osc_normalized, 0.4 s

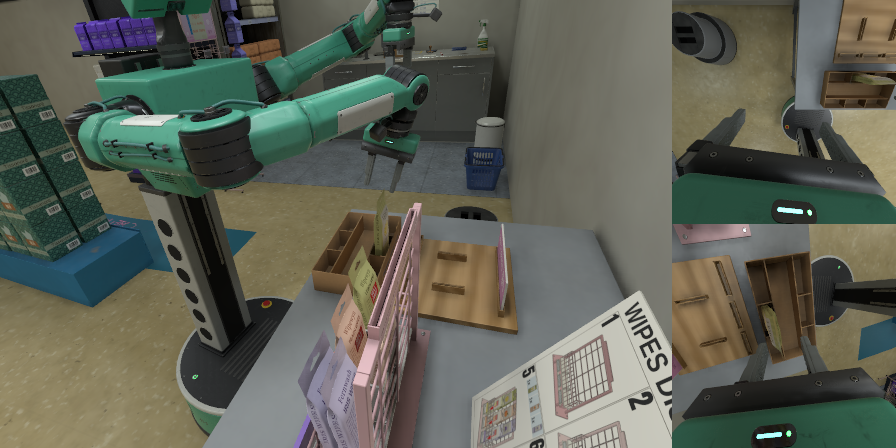R 571 39 225, -25 -5 -97, -95 -17 25, 48. L 496 350 393, 0 0 -100, 0 -100 0, 110. Base. Camera 875 -636 562, -46 72 -51, 87 49 -9

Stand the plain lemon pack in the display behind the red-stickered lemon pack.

[0.008, 0.005, -0.251, 0.000, 0.000, 0.000, 0.12, 0.000, 0.000, 0.000, 0.000, 0.000, 0.000, -1.00, 0.000, 0.000, 0.000]
